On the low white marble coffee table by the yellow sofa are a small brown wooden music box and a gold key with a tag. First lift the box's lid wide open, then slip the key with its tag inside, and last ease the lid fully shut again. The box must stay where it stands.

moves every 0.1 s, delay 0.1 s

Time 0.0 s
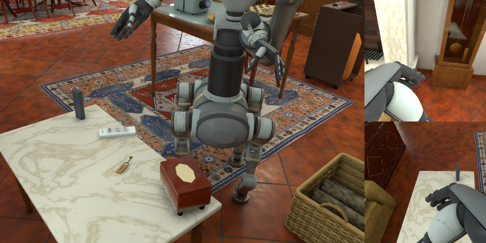C532 R459569484461562432442541570080t513490603i518589604m503590605r489590602l476588586e446489540 L572598489471571437409500543081t513510603i518411604m503411605r489410602l476412586e600615579

hold
R500502500 L500502500
R500506499e499505497 L500506500e500504501
R500506499e498507498 L500506500e499505500
R500502500
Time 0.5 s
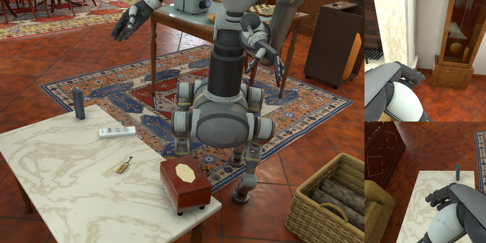C532 R459570484461561431442541570080t513490603i518589604m503590605r489590602l476588586e446490539 L572599489471571437409500542081t513510603i518411604m503411605r489410602l476412586e600616580

hold
L500498502
L500500500
hold
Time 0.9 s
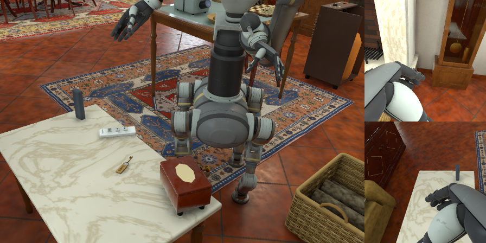C532 R459570484461561431442541570080t513490603i518589604m503590605r489590602l476588586e445491540 L572600490470571436409500543081t513510603i518411604m503411605r489410602l476412586e600617579

hold
Ri499500500m500493500r500498500
Ri497500500m500474495r500479500l501492504
Ri496500500m501455478r501454487l503466504
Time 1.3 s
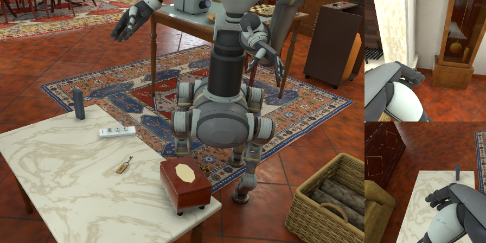C532 R459570484461561432442541570080t513490603i517589604m503586605r489588602l476588586e445491539 L572600489471571437409500543081t513510603i518411604m503411605r489410602l476412586e600617579

Ri496500500m502456461r502450465l506447486
Rm501474463r502466454l505456465
Rm501491479r501489469l502478463
Rm501498492r501498486l500497478
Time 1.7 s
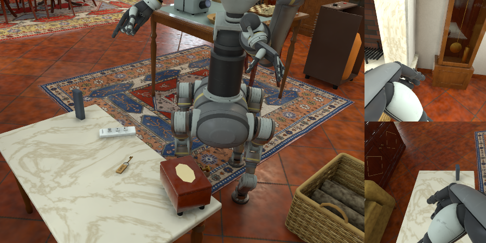C532 R459570484461561432442541570060t513490603i513588604m505537567r491534564l482533566e445491539 L572600489471571437409500543081t513510603i518411604m503411605r489410602l476412586e600617579

Rr500500496l500500493
Rl501500496
Rl501500497 Li499500500m500507500r500502500
Rr500500499l501500498 Li497500500m500525495r500521501l501508504
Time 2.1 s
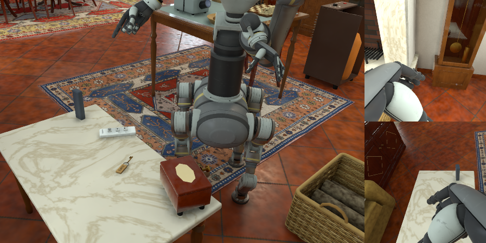C532 R459570484461561432442541570060t513489603i513588604m506536562r492534556l482532552e445491539 L572600489471571437409500543081t513510603i518411604m503411605r489410602l476412586e600617579

Li496500500m501545478r501546487l503534504
Li496500500m502544461r502551465l506553486
Lm501527463r502534454l505544465
Lm501509479r501512467l503522463
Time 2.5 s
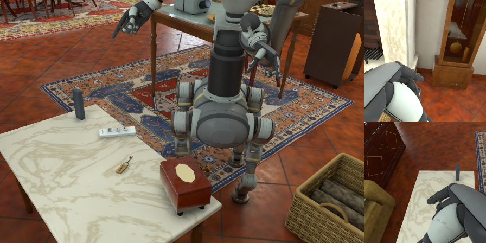C532 R459570484461561432442541570060t513489603i513588604m506536562r492534555l483532550e445491539 L572600489471571437409500543062t513510603i514412604m504460577r491462580l481457583e600617579

Ll500504477
Lm500500498r500500496l500500493
R498500499498501499500t500502501i500498501 L499502499499501499500t500498501i500502501l500499496
R493502498491507497500t500505501i500494501 L495509496497503496500t500495501i500506501e517502492
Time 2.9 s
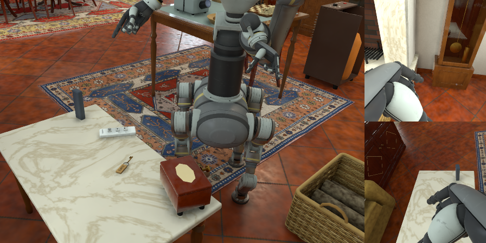C532 R459570484461561431442541570060t513489603i513588604m506536562r492534555l483532550e445491539 L571600489471571436410501543060t513511603i513412604m505463563r491466556l482468552e600617579

R488505497483514494500t500508500i500491497 L489518493496506492500t500492500i500509497e531504482
R484508496476520491500t500510497i500490493 L485525489494508488500t500490497i500510493e537503474
R480510497472524489500t500510493i500491488 L482529488492510486500t500490493i500509488e532501476
R478512499469526487500t500507494i500491489 L479533487491511485500t500493494i500509489e522500482
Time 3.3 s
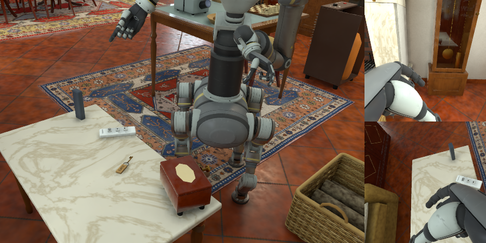C532 R453572482450546427464566566045t512498603i513575601m506536562r492534555l483532550e440496543 L567608485475570434415517550046t512502603i513425601m505463563r491466556l482467550e611618573

R477514501468528486500i500491493 L475536487490512484500i500509493e512499485
R478516503468530486500i500496497 L472537488490513483500i500504497e506499484
R479518505469530485500t498495491i500497499 L471537489490513483500t498505491i500503500e500500482
R481520506470530485500t499499489i500498500 L470537490491512483500t499501489i500502500e495501481
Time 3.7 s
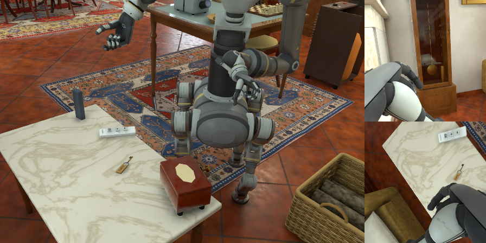C532 R443578483427526437504594534032t513506602i513566591m506536562r492534555l483532550e431512553 L556624480479566428433544560032t513494602i513434591m505463563r491466556l482467550e617618565

R482522507470531484500t500505491 L469536492491512484500t500495491e491500480
R484523509470531484500t500508494 L471533493492511485500t500492494
R486525510471531484500t500502500i501496499 L473530495492510487500t500498501i501504499m500500499r500500499
R488527511471532483500t500510500i502488497m500500498r500500498l500500498 L476527497493509489500t500490500i502512496m500500497r500500498l501500498
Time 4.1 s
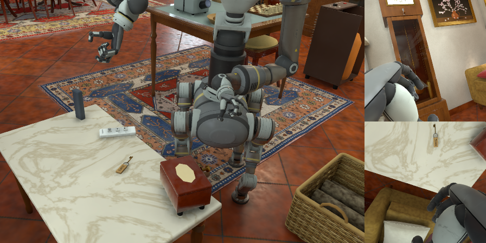C532 R434587487410524465532593482026t513511591i513564592m506536562r492534555l483532550e426531565 L543639476482561423456566562027t513489591i513436592m505463563r491466556l482467550e614618557

R490528511471532483500t500501499i500501500m500501500r500501500l500501500 L480524497495508490500t500500499i500499500m500500499r500499500l501500500
R493529512472531483500t500501498i499504501r500500501 L483520498496506491500t500499497i499496501m500500501r500500501
R495530511472531483500t500499498i499506501r500500501l500500501 L486515499497505494500t500501498r500500501l500500501
R497531511472532483500i499502500 L492508500498503497500m500500501
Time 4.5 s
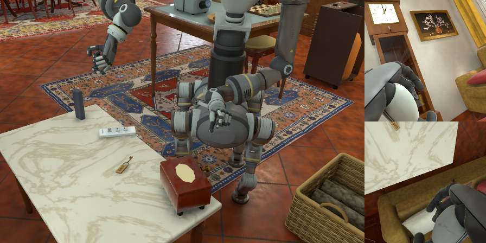C532 R430600493409540496532565431023t513514591i514563591m506537562r492534556l482533550e427547575 L535648475483557420473576560024t513487591i514437591m505463562r492466556l482467550e607618552

R499531511472532483500i500501500 L498503500
R502531512472531483500
R504531511471531483500
R506530510471532483500
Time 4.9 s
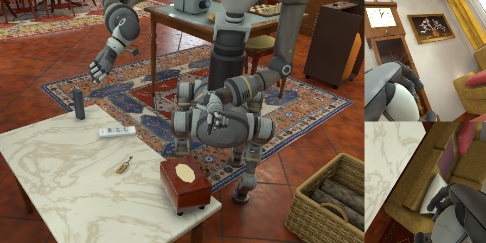C532 R431615499426566514503524403023t513514590i513564591m506537562r492534556l482533550e436571587 L533650474482557420475577559023t513485591i513436591m505463562r492466556l482467550e606617551

R508530510472532483500
R510530510472531484500e552546520
R512529510471531484500e557542517
R514527510471531484500e563539514
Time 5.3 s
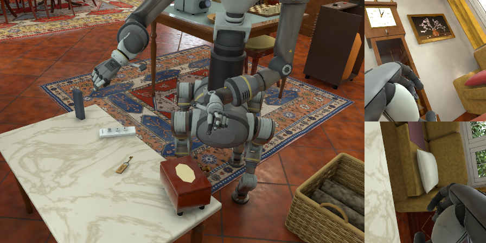C532 R435627502450585512463491407023t513514590i513564591m506537562r492534556l482533550e456593597 L533650474482557420475577559023t513485590i513436591m505463562r492466556l482467550e606617551

R516526509471531485500e569535510
R518524509470532485500e573529505
R520523510470532485500e564519505
R522521509470531486500e545508507
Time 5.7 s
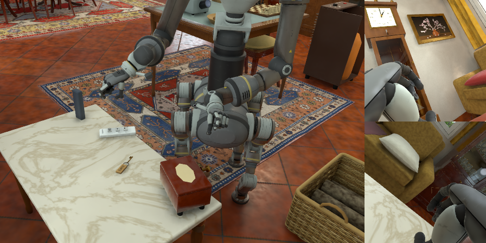C532 R443640506476596486417472451023t513514590i513564591m506537562r492534556l482533550e485608602 L533650475482557420475577559023t513485590i513436591m505463562r492466556l482467550e606618551

R524519509471531487500e530501509
R524516509471529488500e521498509
R524513508473527489500e514497509
R522510507476524490500e508498507
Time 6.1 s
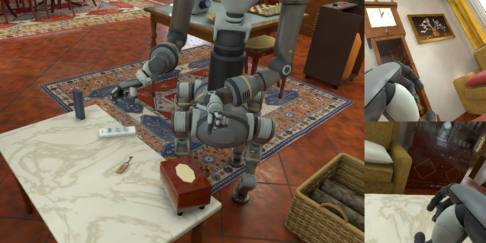C532 R454647509481587455402480503023t513514590i513564591m506537562r492534556l482533550e500610606 L533650474482557420475577559023t513485590i513436591m505463562r492466556l482467550e606617551

R519507505479521492500e503498504
R517506504483517493500e500498503
R514503503486513495500e498499502
R507502502492508497500e498500501
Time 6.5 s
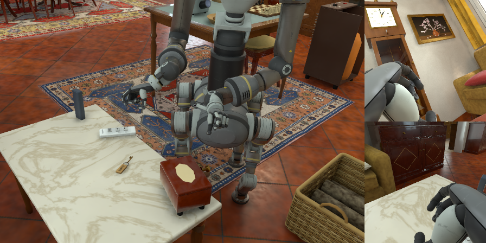C532 R462649511475574438406497535023t513514590i513564591m506537562r492534556l482533550e503609608 L533649474482557420475577559023t513485590i513436591m505463562r492466556l482467550e606617551

hold
R500499500500500500500
hold
hold
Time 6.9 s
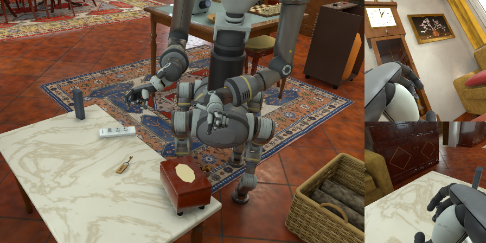C532 R463649511473572436408500539023t513514590i513564591m506537562r492534556l482533550e502609608 L533650475482557420475577559023t513485590i513436591m505463562r492466556l482467550e606617551

R500501500 L500501500
R500502500 L500501500
R500501500
hold
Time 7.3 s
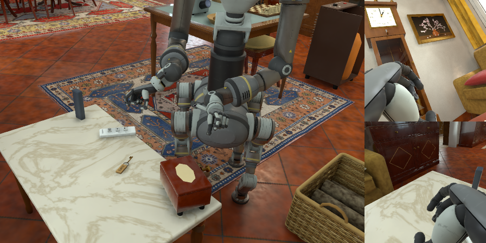C532 R463650511473572436408500539023t513514590i513564591m506537562r492534556l482533550e502609608 L533650474482557420475577559023t513485590i513436591m505463562r492466556l482467550e606617551

hold
hold
L501513497504500502500
L502526494508501504500
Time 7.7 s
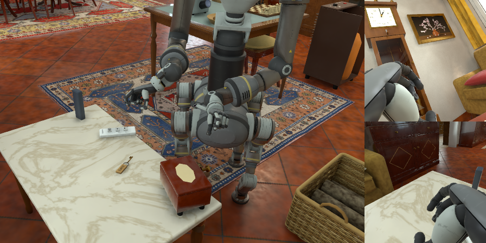C532 R463650511473572436408500539023t513514590i513564591m506537562r492534556l482533550e502609608 L533650474482557420475576560023t513485590i513436591m505463562r492466556l482467550e606617551

L502531493510501505500
L502531493510501505500
L502528494509501505500
L503522495508501504500
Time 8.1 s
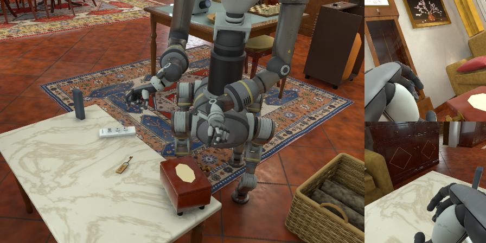C532 R463650511473572436408500539023t513514590i513564591m506537562r492534556l482533550e502609608 L534664472476566429471565570023t513485590i513436591m505463562r492466556l482467550e603617549

L502512497
hold
hold
L500500500
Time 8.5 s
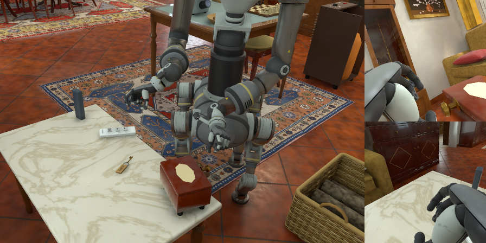C532 R463650511473572436408500539023t513514590i513564591m506537562r492534556l482533550e502609608 L535669471474569433469560574023t513485590i513436591m505463562r492466556l482467550e602617548

L500502499
L497507493
L494513487
L493515485e481496483
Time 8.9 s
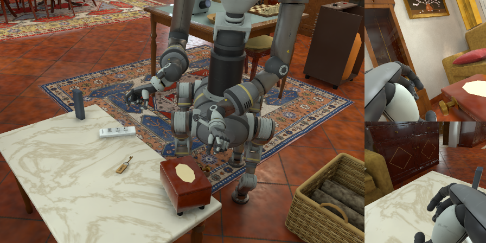C532 R463650511473572436408500539023t513514590i513564591m506537562r492534556l482533550e502609608 L534671469474569433470560574023t513485590i513436591m505463562r492466556l482467550e601617547

L494515486e481494481
L496513487e481492481
L496510489t500499500i500502500e481491483
L496509492i500501500e482492487
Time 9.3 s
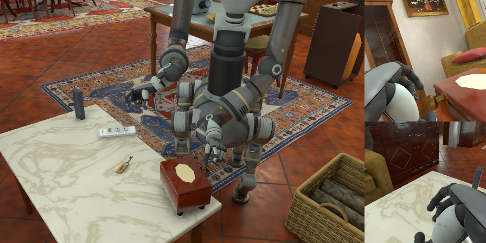C532 R463650511473572436408500539023t513514590i513564591m506537562r492534556l482533550e502609608 L532676463474569432470561574023t513485590i513436591m505463562r492466556l482467550e592614539

L497508493t501496499i501504499m500500499r500500499l500500499e484494491
L499504495t501498500i500502500m500501500r500500499l500501500
Lt500499500i500502500m500500499l500500499
L500500500t500497499i500504499m500500498r500500499
